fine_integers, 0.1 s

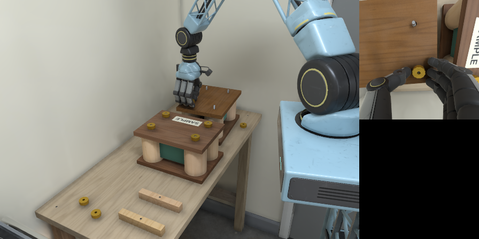R 523 -475 175, -1 1 -100, 35 94 0, 39, tips 0 -32 175, 30 30 178, 0 30 178, -30 30 178. Base. Camera 245 782 754, 22 -86 -47, -97 -24 -3
52278,-47525,17517,-5494,-30790,-53,3942,0,-3239,17546,3034,2962,17753,0,3033,17817,-3034,2973,17804,0,0,0

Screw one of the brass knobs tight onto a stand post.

52292,-47527,17526,1864,-31309,-128,3913,0,-3230,17554,3034,2970,17747,0,3020,17823,-3034,2947,17832,16,0,2
